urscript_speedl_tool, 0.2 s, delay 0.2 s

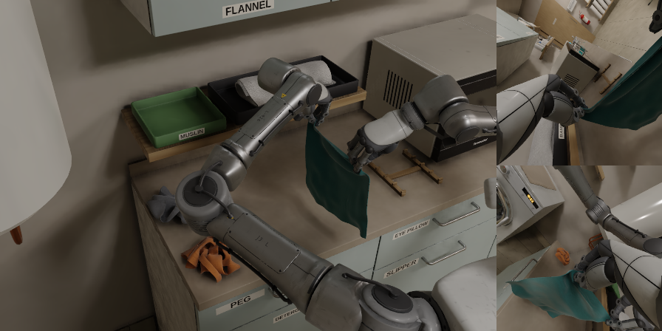R 255 713 946, -31 90 32, -88 -14 -45, 0, tips 20 56 130, 27 63 138, 7 54 134, -11 52 132. L 160 712 1132, -3 93 36, -88 14 -44, 0, tips 20 -55 130, 28 -61 136, 6 -55 137, -11 -51 131. Base. Camera 996, 0 61 80, 100 1 0

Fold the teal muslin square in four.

speedl(in_tool([0.000, 0.000, 0.000, 0.00, 0.00, 0.00]), a=5) # right
rq_move(255) # right
set_thumb([0.000, 0.000, 0.000]) # right
set_index([0.000, 0.000, 0.000]) # right
set_middle([0.000, 0.000, 0.000]) # right
set_ring([0.000, 0.000, 0.000]) # right
speedl(in_tool([0.000, 0.000, 0.000, 0.00, 0.00, 0.00]), a=5) # left
rq_move(255) # left
set_thumb([0.000, 0.000, 0.000]) # left
set_index([0.000, 0.000, 0.000]) # left
set_middle([0.000, 0.000, 0.000]) # left
set_ring([0.000, 0.000, 0.000]) # left
set_base([0.000, 0.000, 0.00])
